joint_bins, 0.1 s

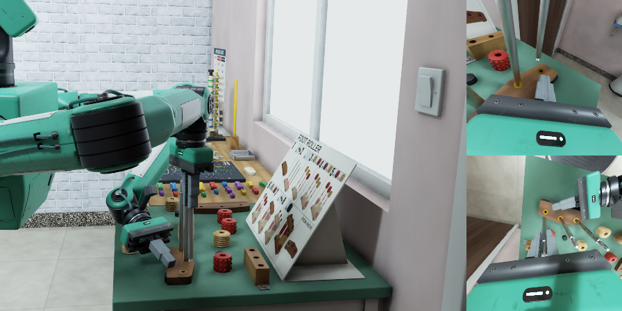R joints 106 41 -94 117 -77 90 -133, 489 -143 178, 1 0 -100, -49 87 0, 11. L joints 97 9 -131 127 -11 -62 -62, 443 -116 32, 57 -72 -39, -79 -62 -1, 0. Torso joints 498. Camera 499 -1319 523, 6 98 -20, 100 -6 3

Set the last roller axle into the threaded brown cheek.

127 129 129 131 126 127 120 0 128 128 128 128 128 128 128 0 128
